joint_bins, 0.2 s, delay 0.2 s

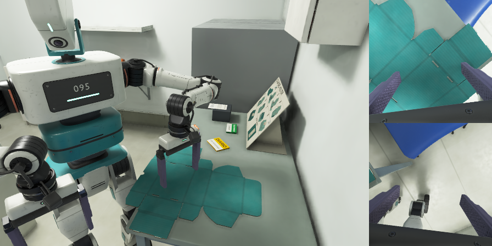R joints 74 47 -74 115 83 -99 67, 406 -189 131, 0 0 -100, 0 -100 0, 128. L joints 75 47 -74 115 83 -99 67, 406 190 131, 0 0 -100, 0 -100 0, 128. Torso joints 377. Base. Camera 880 -180 650, -68 56 -47, 63 77 0

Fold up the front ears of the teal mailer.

128 127 127 128 127 128 127 255 128 128 128 127 128 128 128 255 128 111 127 150
